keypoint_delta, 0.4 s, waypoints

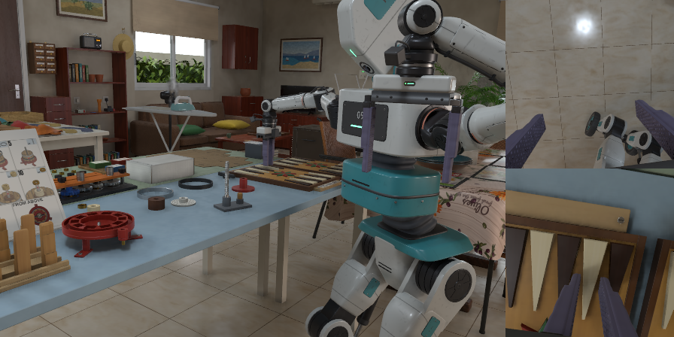R 80 382 2039, 0 100 0, 61 0 79, 26. L 276 156 794, 0 100 0, -84 0 54, 128. Base. Camera 427, 1 20 98, 100 -3 0

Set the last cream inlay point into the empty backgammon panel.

R500500500513500517487500482 B500500500
